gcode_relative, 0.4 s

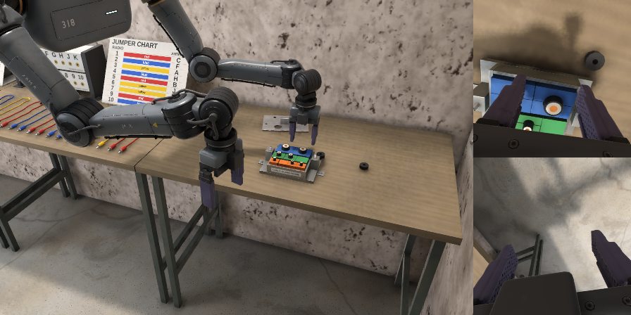R 565 -81 220, 0 0 -100, 0 -100 0, 94. L 505 437 83, 0 0 -100, 96 27 0, 63. Base. Camera 1020 -637 775, -50 67 -55, 81 59 -3

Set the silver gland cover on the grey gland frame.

T2 G91 G1 X-68.2 Y72.6 Z1.5 A0.1 B0.0 C5.1 S63.1
